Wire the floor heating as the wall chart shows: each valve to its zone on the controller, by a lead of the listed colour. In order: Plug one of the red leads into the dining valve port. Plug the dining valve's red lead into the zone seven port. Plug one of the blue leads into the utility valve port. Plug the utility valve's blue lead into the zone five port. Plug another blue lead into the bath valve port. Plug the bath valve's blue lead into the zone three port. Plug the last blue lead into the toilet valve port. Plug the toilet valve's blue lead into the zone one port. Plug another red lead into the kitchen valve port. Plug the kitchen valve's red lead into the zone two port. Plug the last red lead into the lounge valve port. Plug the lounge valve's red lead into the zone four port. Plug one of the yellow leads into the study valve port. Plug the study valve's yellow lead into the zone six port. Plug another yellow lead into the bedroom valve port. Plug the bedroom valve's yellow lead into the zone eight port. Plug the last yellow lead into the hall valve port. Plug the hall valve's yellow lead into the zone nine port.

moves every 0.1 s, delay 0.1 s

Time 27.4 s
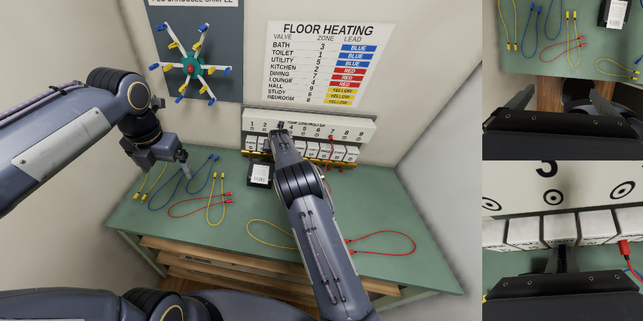C543 R540646424510580560599500483012e531575314 L452586332503599515599500483110e424535250

hold
hold
hold
hold
R500496497
R499486489
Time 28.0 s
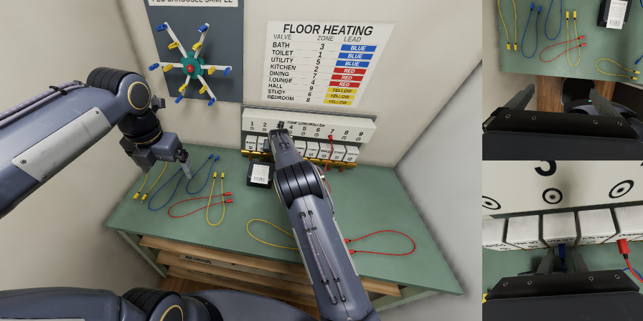C543 R540646424510580559599500483032e531576314 L452586333502599515599500483110e424535250

R498474481
R496463472
R495459468500498500500
R493458466500491500500
R492467468500483500500
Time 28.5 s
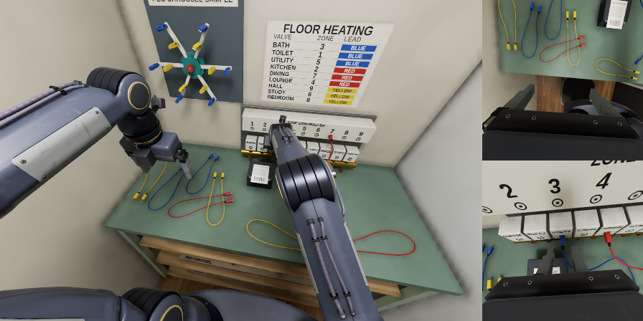C543 R539632414509580560599500485032e530561304 L452586332503599515599500483110e424535250

R491485476500474500500
R492504484499467500500
R493514486499464500500
R495515482500464500500e555503505
R497515475501463501500e552506504
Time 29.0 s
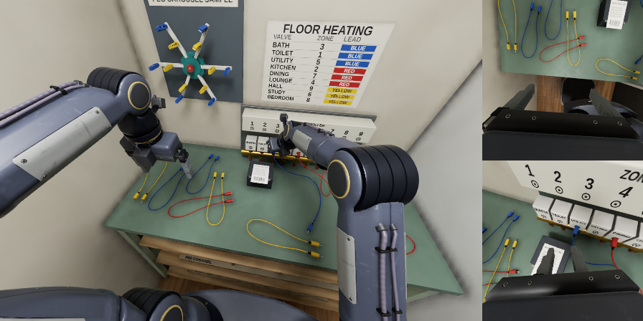C543 R534627402481580556595500532032e551549297 L452586333503599515599500483110e424535250

R499515471500464501500e548510503
R503516467500464500500e545513503
R507516464500464500500e539514502
R513516460500463501500e535514502
R517517457500463501500
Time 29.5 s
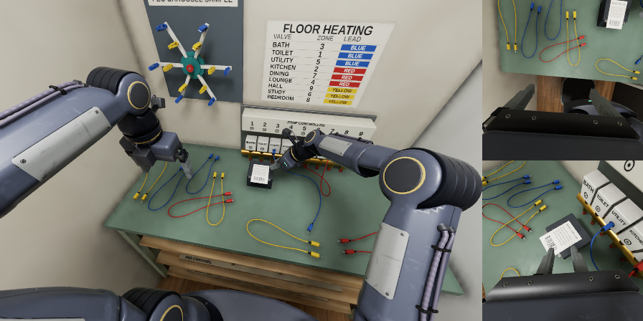C543 R534635387450580533555499584032e575553298 L452585333503599515599500483110e424535250

R523517455500463500500
R528518453499463500500
R533517454499464500500
R539518453499464500500
R544518454500464500500
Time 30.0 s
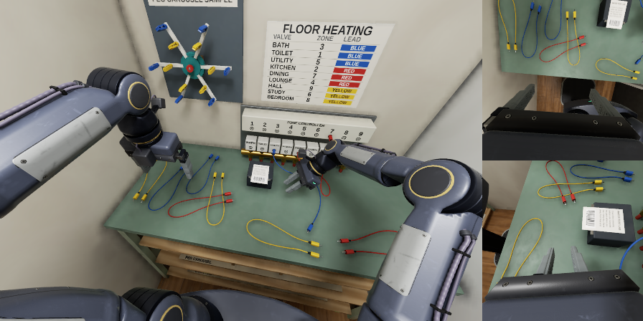C543 R547644364440580495491499600032e589560298 L452586333502599515599500483110e424535250

R546519457500465499500
R544522462499466499500
R539525468499468499500
R523528477499475499500
R508527486499482499500
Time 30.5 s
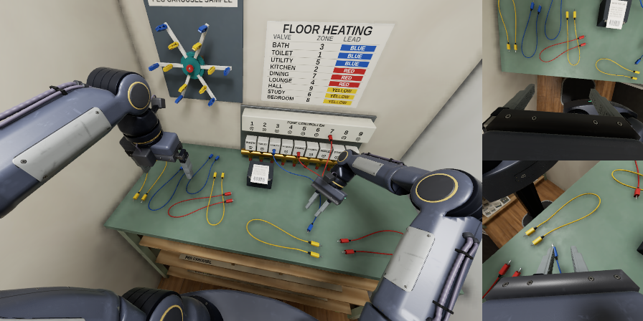C543 R569655344454580461435499576032e596567299 L452586333502599515599500483110e424535250

R501518493499490499500
hold
hold
R499501498501500500500
R497510494501498500500
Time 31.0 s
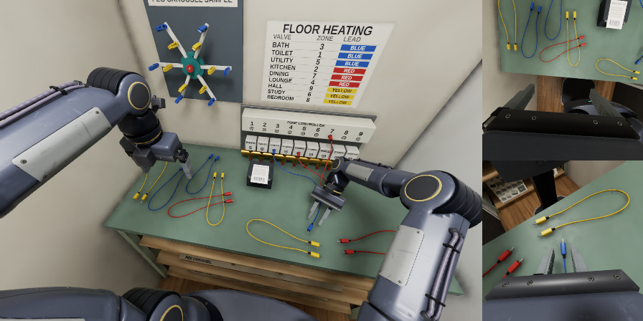C543 R571662340462580453423500564032e596572302 L452586333502599515599500483110e424535250

R495519492500496500500
R496522493
R498520497500499500468
R500513498e497505505
Re497501503
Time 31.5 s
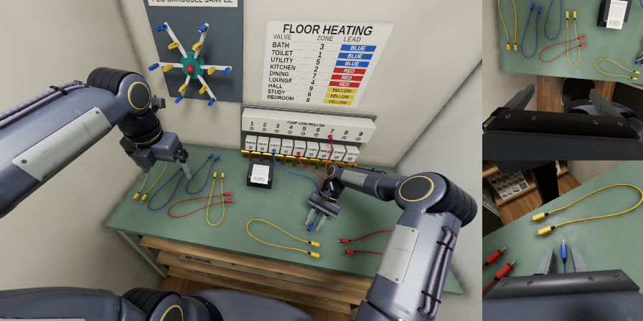C543 R569671338463580452420500561032e596575304 L452586333502599515599500483110e424535250

hold
hold
hold
R499497500501501500500
R500486503501506500500
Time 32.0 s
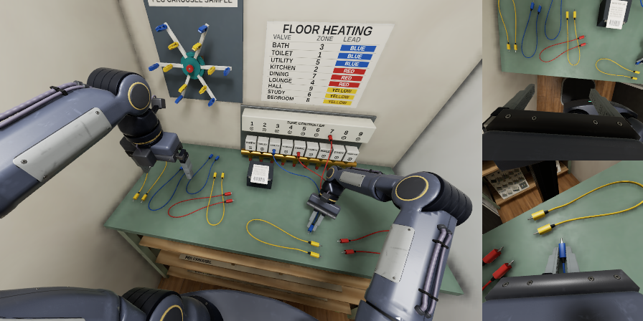C543 R570672338463580452420500561012e596576305 L452586333502599515599500483110e424535250

R501473507500513500500
R498464514500521500500
R494462521500527500500
R489465527500531500500
R487472529500533501500
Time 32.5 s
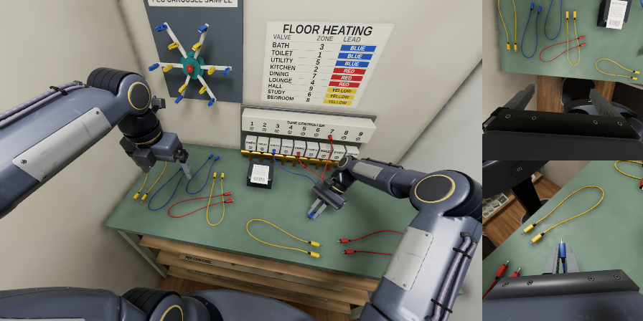C543 R568657345450580468445500584012e597568299 L452586333502599515599500483110e424535250

R486476532500534501500
R487478533500534501500
R488478535500535500500
R490479535501535500500
R493479535501534500500
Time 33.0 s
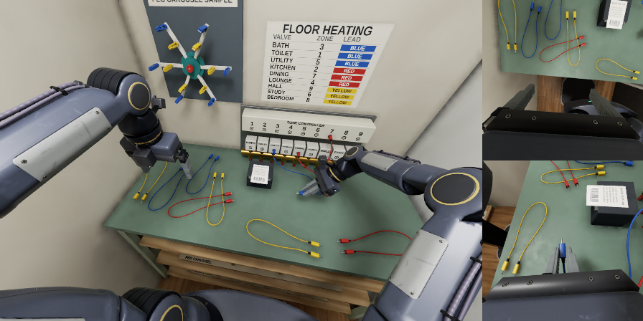C543 R561645363440580503505500600012e595560293 L452586333502599515599500483110e424535250

R495478534500535500500
R498478533500534500500
R500479531501534500500e479484494
R503479530501534500500e475484496
R504479528500534500500
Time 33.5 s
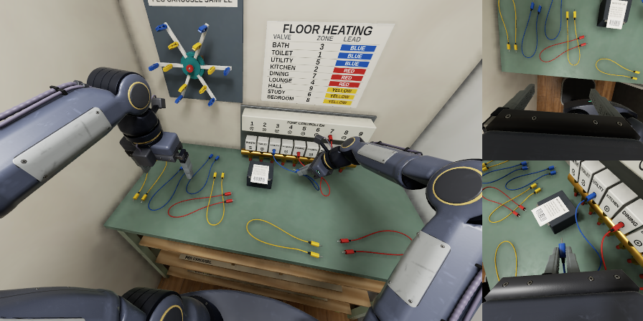C543 R559634381454580539564500577012e587551289 L452586333502599515599500483110e424535250

R506479527500535500500
R507480525500535500500
R508479523500535500500
R509479521500535500500
R510480520501533500500
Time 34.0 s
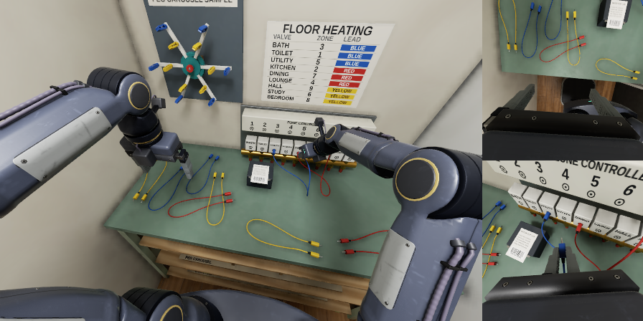C543 R563623395485580558597500524012e569545289 L452586333502599515599500483110e424535251

R510484521500530500500
R510491526500523500500
R509499531500514500500
R508505530501507500500
R506506525
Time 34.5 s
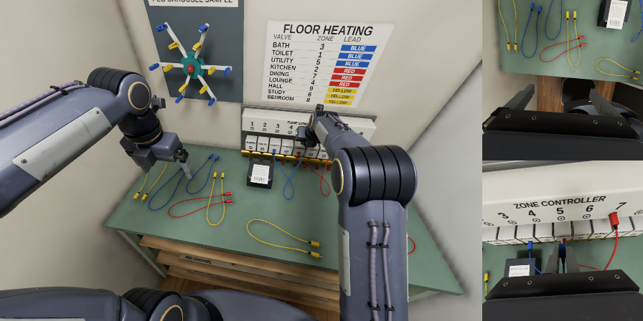C543 R568619409510580559599500483012e550550298 L452586333502599515599500483110e424535250

R504503518
R503500512
R502499506
hold
hold
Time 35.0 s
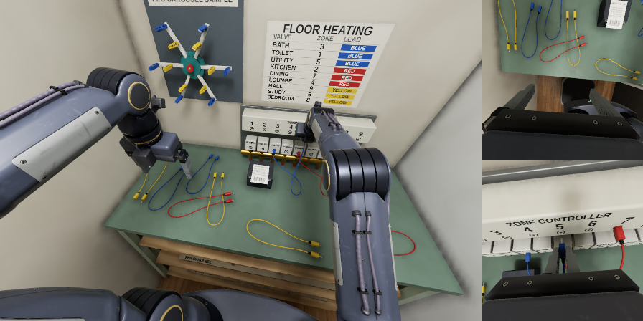C543 R569620417510580560598500483012e550558306 L452586332502599515599500483110e424535250

hold
hold
hold
R501498499
hold
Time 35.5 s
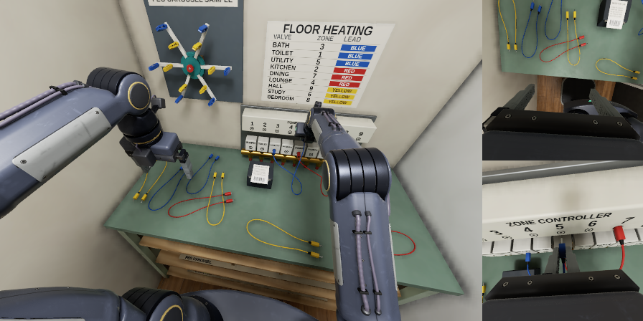C543 R569620417510579560598500483012e550558306 L452586333502599515599500483110e424535250

R501499499
hold
hold
hold
hold
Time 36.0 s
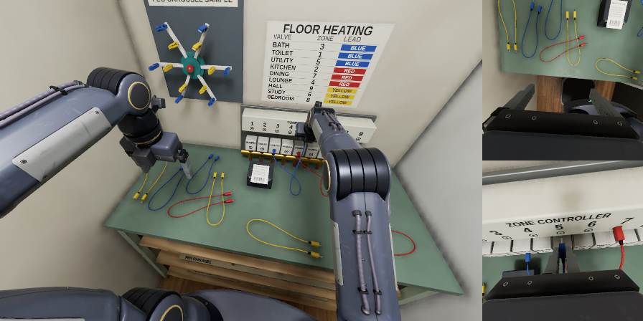C543 R570620417510579560598500483012e551558306 L452586333502599515599500483110e424535250

R501500502
R501500505500499500500
R501500508
R501500508
R502500508
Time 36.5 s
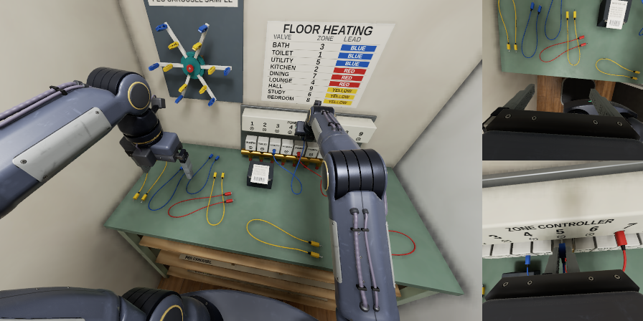C543 R570620420510580560599500484012e551560308 L452586333502599515599500483110e424535250

R502499509
R503499511
R503499510
R503500509
R502500505
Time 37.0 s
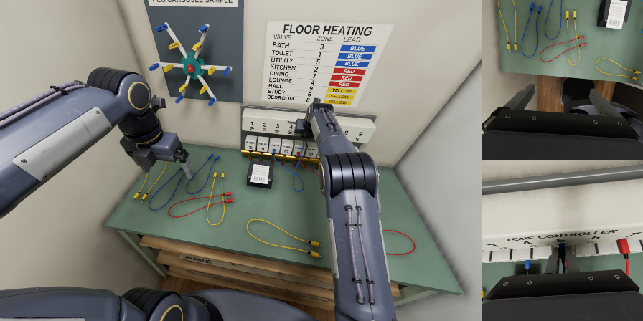C543 R571620424510580559599500484012e553566313 L452586333502599515599500483110e424535251

R501499501
R501499497
hold
R500499497
R500499497
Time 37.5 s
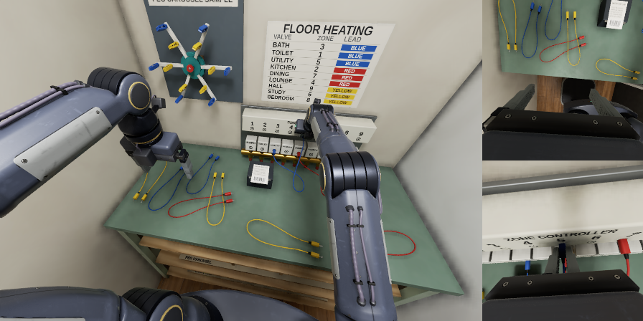C543 R571620423510580560599500484012e553565311 L452586333502599515599500483110e424535250

hold
R500499497499500500520
hold
hold
R500499497500500500500
hold
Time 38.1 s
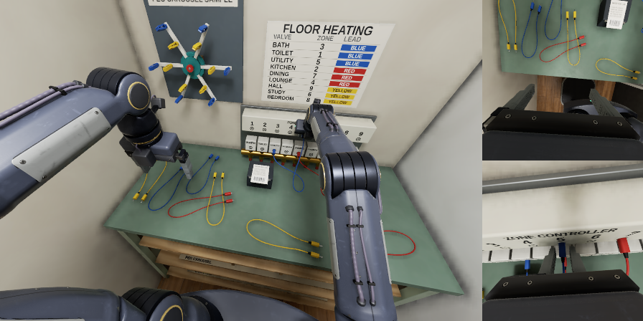C543 R570620423510580559599500483032e552564311 L452586332502599515599500483110e424535250

hold
R501498498 L501501501500500500460
R500489491 L501507510502501500460
R498478481e493480484 L502515522504502499460
R497470469499500500500 L503524535506502499460
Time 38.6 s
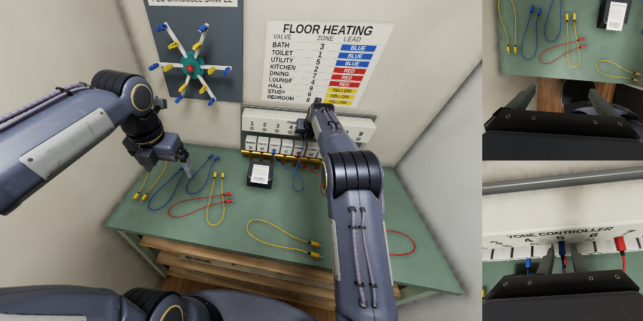C543 R570618421510580560599500484032e552563310 L452588336503599516598500482099e424535251

R498468459497500500500 L504530545508502499460
R502472450495500501500 L505533550509503498460
R504477442493500501500 L506535553509504498469
R506483438492500501500 L506534553509504498500
R507486436491500502500 L506534553510504498500
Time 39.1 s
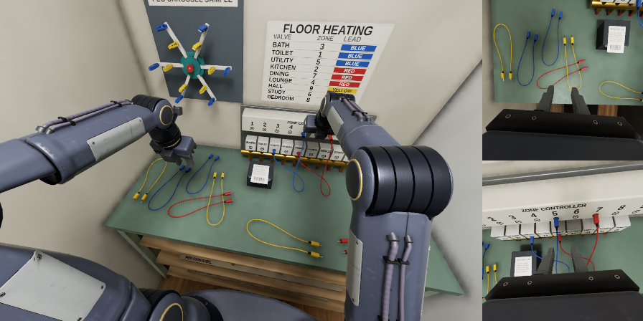C543 R571603396509584554599500484032e551544291 L454605361507596529597500477032e426534268

R508487435490501502500 L506533553510503497500
R508487435490501501500 L506534553510503497500
R507487435490500501500 L506533553510503497500
R507487435490500502500e517488454 L506534553510503497500
R508486434490500502500 L507534554510504497500
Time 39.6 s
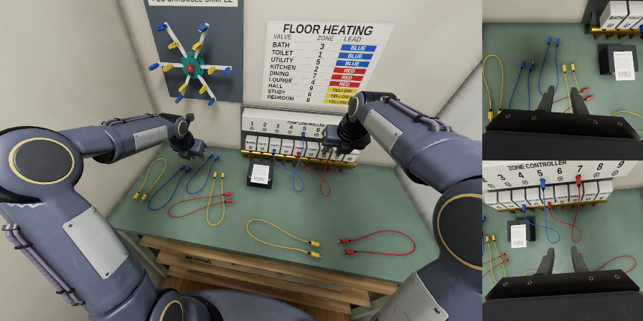C543 R574597363507592540599500483032e558532265 L457623390514589543596500471032e429540292

R508486435490500501500 L507533553509504497500
R508486434490500501500 L508533554509504497500
R507486434490500501500 L508533554510503497500
R507486436490500502500 L507533552510503497500
R507486441490501501500 L507532549509503497500
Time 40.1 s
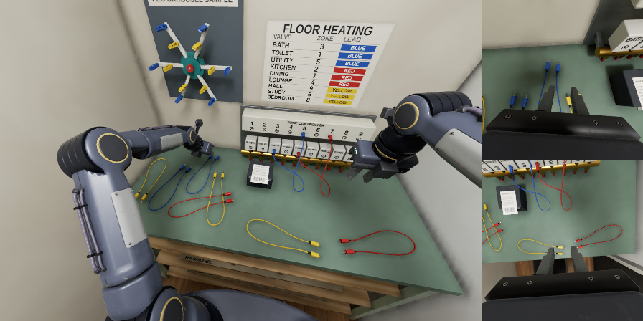C543 R578590330504597525599500484032e580533239 L461642418521581555593500464032e429556317

R507488450492501501500 L506534547509503497500
R505491463494501500500 L506534540509503496500
R503494478 L505531528507502497500
L503526515505501498500
R500499497499500500500 L503515506503501499500
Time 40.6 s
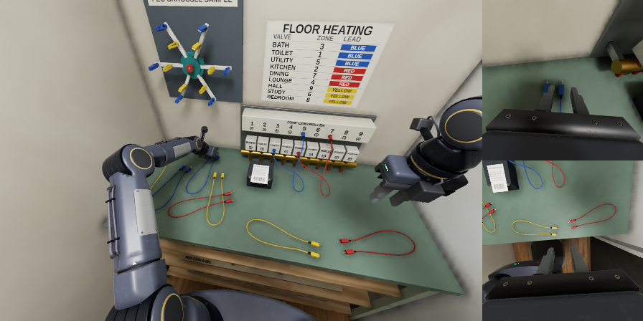C543 R581585311503599515599500483032e599544228 L464659438528572563591500460032e428580333

L501505501
L500499500
R500499499
L500500500
L502509504
L504518509
